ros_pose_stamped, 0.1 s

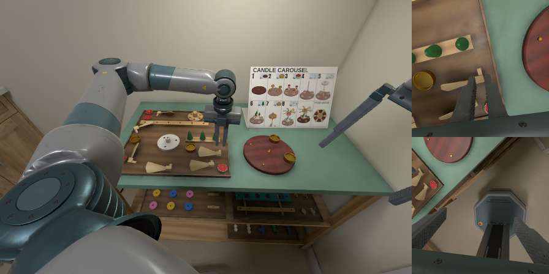R 453 -45 310, -10 25 -96, -20 -95 -22, 128. L 536 325 75, 1 -1 -100, 53 -85 1, 17. Base. Head 40 43. Camera 119 55 568, 56 47 -68, 64 -77 0
right_pose: {position: {x: 0.4532, y: -0.0448, z: 0.3103}, orientation: {x: -0.986, y: 0.093, z: 0.063, w: 0.120}}
right_gripper: {position: 0.1280}
left_pose: {position: {x: 0.5359, y: 0.3253, z: 0.0754}, orientation: {x: 0.961, y: 0.278, z: 0.004, w: 0.005}}
left_gripper: {position: 0.0170}
base: {forward: 0.0000, left: 0.0000, turn_left: 0.000}
head: {pan: 0.698, tilt: 0.749}

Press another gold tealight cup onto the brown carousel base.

right_pose: {position: {x: 0.4532, y: -0.0446, z: 0.3103}, orientation: {x: -0.986, y: 0.093, z: 0.063, w: 0.119}}
left_pose: {position: {x: 0.5008, y: 0.3847, z: 0.0773}, orientation: {x: 0.960, y: 0.278, z: 0.001, w: 0.002}}
